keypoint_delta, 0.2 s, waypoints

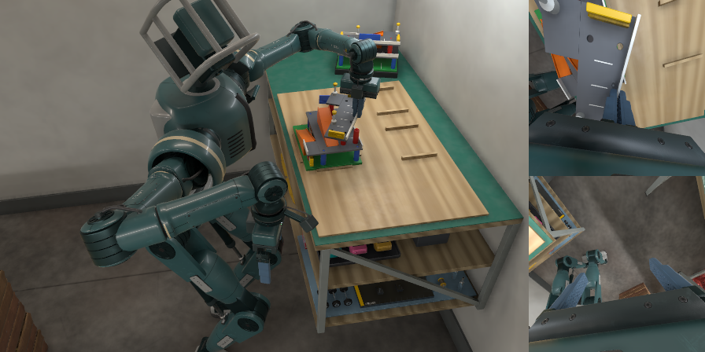R -20 814 675, 0 100 0, -21 0 -98, 110. L 253 873 1284, 0 100 0, 93 0 -37, 3. Base. Camera 1071, -3 66 75, 100 4 0

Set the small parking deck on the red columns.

R500500500 L496492531494500505500500495 B500500500
